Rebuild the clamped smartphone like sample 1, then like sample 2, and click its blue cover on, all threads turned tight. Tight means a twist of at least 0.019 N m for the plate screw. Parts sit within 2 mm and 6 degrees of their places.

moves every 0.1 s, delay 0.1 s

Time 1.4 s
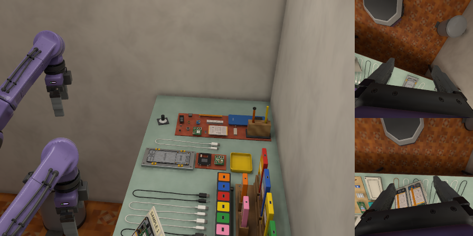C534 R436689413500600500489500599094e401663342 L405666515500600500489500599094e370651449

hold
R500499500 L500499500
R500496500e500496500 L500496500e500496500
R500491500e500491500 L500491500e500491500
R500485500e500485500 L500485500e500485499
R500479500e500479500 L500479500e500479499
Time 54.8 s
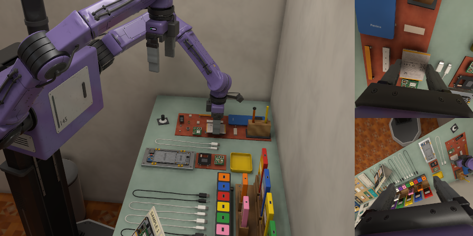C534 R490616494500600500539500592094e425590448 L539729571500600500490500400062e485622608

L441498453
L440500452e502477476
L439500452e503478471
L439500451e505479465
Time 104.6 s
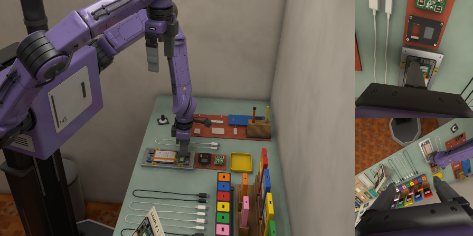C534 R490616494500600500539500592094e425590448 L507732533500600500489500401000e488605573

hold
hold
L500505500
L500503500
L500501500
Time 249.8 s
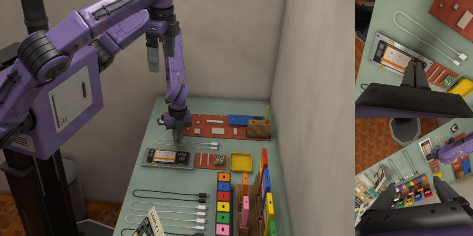C534 R490616494500600500539500592094e425590448 L501721537500600500595500531007e484609597

L500499500500424500500e494478473
L500500500500424500500
L500500500499424500500
L500500500499424500500e489478465
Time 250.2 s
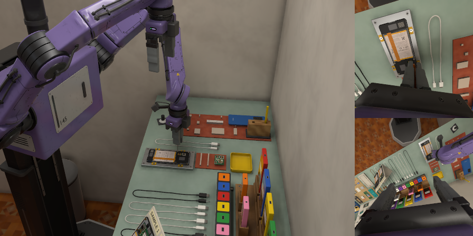C534 R490616494500600500539500592094e425589448 L501721537500600501541499591007e483602588

L500500500500423500500
L500500500500424500500e488483464
L500499500500424500500
L501499500500424500500
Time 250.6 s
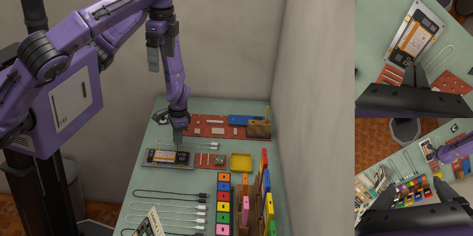C534 R490616494500600500539500592094e425590448 L501721537500600500460500592007e479595576

L500500501500428500500e488489467
L501503500500447500500
L500505500500473499500
L500505500500511500500
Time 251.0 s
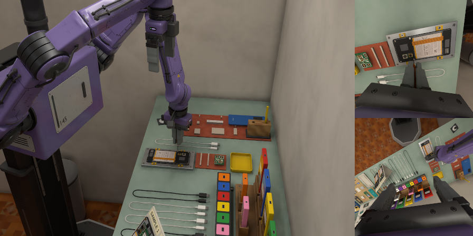C534 R490616494500600500539500592094e425589448 L501721537500600500409500542007e475591565

L500503500500542500500e508507518
L499503500500564500500
L499503500500574500500e514514537
L499503500500577500500
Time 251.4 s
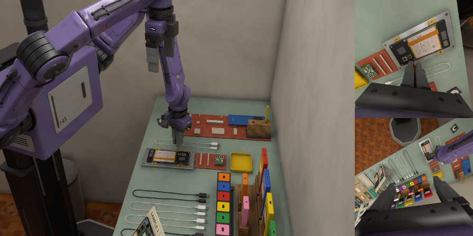C534 R490616494500600500539500592094e425590448 L501722537501600500432500574007e477593567

L500503500500578501500
L500503501500578501500e515523542
L501503501500578501500
L500503500500578500500e512527540
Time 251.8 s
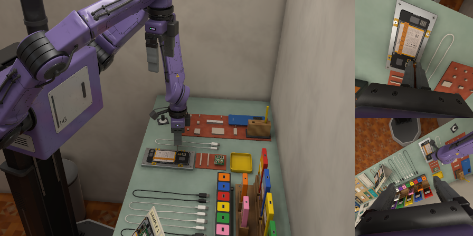C534 R490616494500600500539500592094e425590448 L501722537500600500509500600007e481597579

L500503500500578500500
L500503500500578500500
L501503500500578500500e508527530
L501503500500578500500
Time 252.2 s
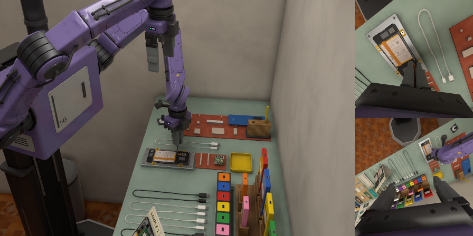C534 R490616494500600500539500592094e425590448 L501722537500600500580500561007e484605591

L501503500500578500500e506527525
L501503500500579500500
L501502500500578500500e503524521
L501502500500578500500
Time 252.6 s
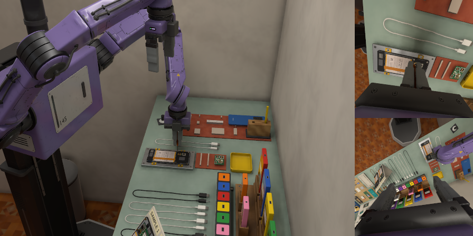C534 R490616494500600500539500592094e425590448 L501722537500600501598500481007e485612598

L501502501499578500500
L501502501499578500500e501522515
L501502501499578500500
L500502500500578499500e501520513
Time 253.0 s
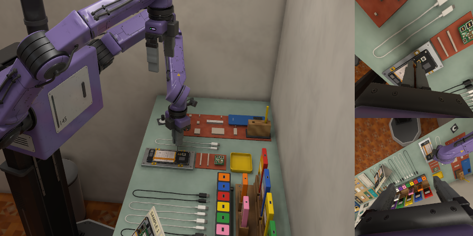C534 R490616494500600500539500592094e425590448 L501722537500600500552500415007e486618604

L500503500500578499500
L500502500500578499500
L501502500500578500500e500517509
L501502500500578500500
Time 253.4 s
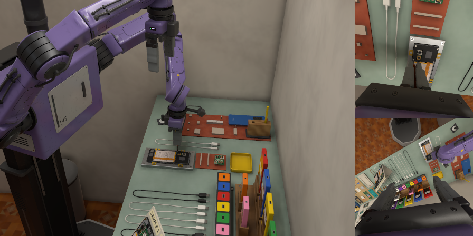C534 R490616494500600500539500592094e425589448 L501722537501600500472501404007e486623607

L501502500500578500500
L501502501500578500500
L501502500500574500500e499514507
L501502500500555500500
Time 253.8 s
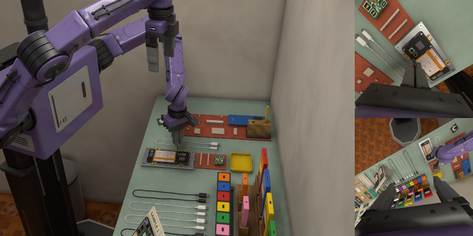C534 R490616494500600500539500592094e425589448 L501722537501600500410501456007e486627609

hold
L501502501499514500500
hold
hold
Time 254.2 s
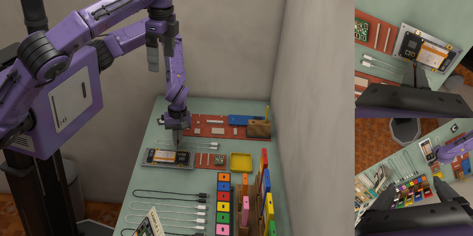C534 R490616494500600500539500592094e425590448 L501722537500600500400500492007e486630611

L501502500500501500500
hold
hold
hold
L501499500
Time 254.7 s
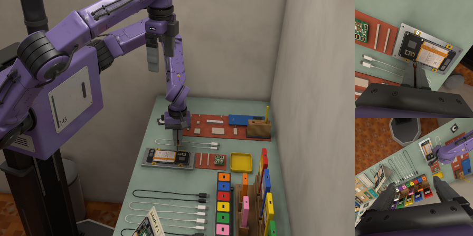C534 R490616494500600500539500592094e425590448 L501722537500600500400500492007e486630611

L501497500500497500500
L501497500500478500500
L501497500500455500500
L500498500500436500500e500490496
L500499500500427500500
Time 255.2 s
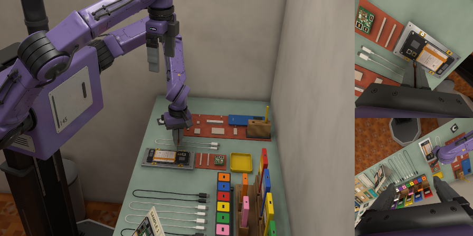C534 R490616494500600500539500592094e425590448 L501721537500600500406500466007e485629611

L500500500500424500500
L500500500500424500500e501488492
L500500500500424500500
L499499500500424500500
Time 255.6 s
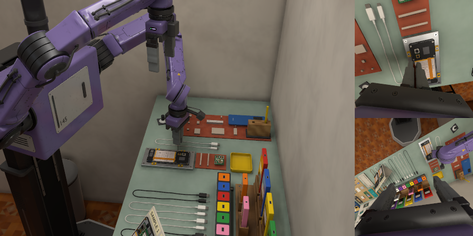C534 R490616494500600500539500592094e425590448 L501721537500600500460500408007e485625609

L500499500500423500500e500485490
L500499500500423500500
L500500500500423500500e500485487
L500500500500424500500
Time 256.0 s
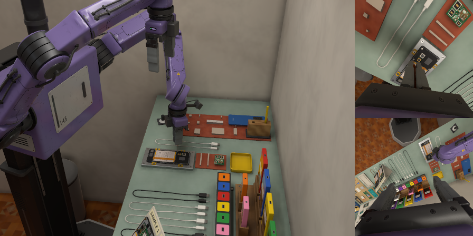C534 R490616494500600500539500592094e425589448 L501721537500600500541500409007e485620606

L500500499500424500500e499482485
L500500500500423501500
L500500500500423501500e498480481
L500500500500423500500
